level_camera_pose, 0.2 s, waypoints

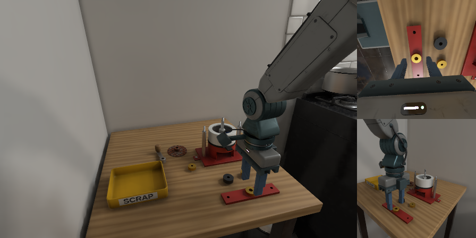R 183 364 383, 1 100 -1, -22 1 98, 48. Camera 407, -1 41 91, 100 4 0
R546591346501600499478501598048

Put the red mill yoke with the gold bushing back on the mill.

R546592346501600499478501598048
